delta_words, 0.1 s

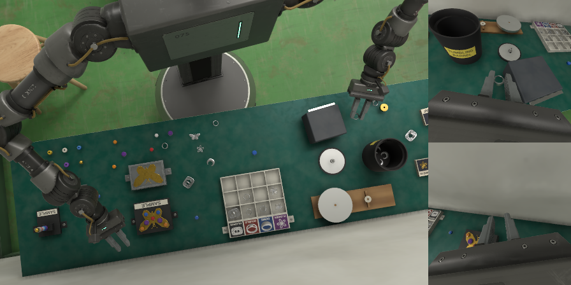R -299 1209 -205, 40 59 -70, -87 0 -50, 22. L 500 1257 230, -13 62 -78, -99 0 17, 22. Base. Camera 1354, 0 99 11, 100 0 0

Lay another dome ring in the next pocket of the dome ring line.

R right 0 L left 10 up 55 near 14 ccw 2 close 5 B500500500
